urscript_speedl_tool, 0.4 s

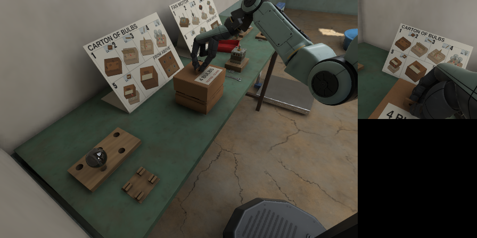R 60 386 667, -25 94 -25, -82 -7 56, 0, tips 19 48 148, 30 66 149, 8 65 149, -13 51 68. Camera 546, -4 71 70, 100 6 0

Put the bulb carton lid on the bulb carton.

speedl(in_tool([-0.008, -0.002, 0.023, 0.00, 0.00, 0.00]), a=5)
rq_move(255)
set_thumb([0.000, 0.000, 0.000])
set_index([0.000, 0.000, 0.000])
set_middle([0.000, 0.000, 0.000])
set_ring([0.000, 0.000, 0.000])
